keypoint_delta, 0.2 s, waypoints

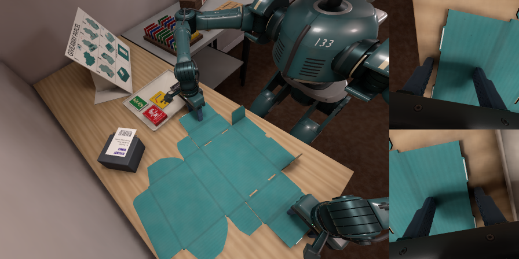R -68 600 477, 5 100 -7, -58 8 81, 59. L 230 601 64, -5 100 7, -58 -8 81, 60. Base. Camera 617, -10 83 55, 99 12 0

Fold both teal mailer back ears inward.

R505499494 L495499506 B500500500
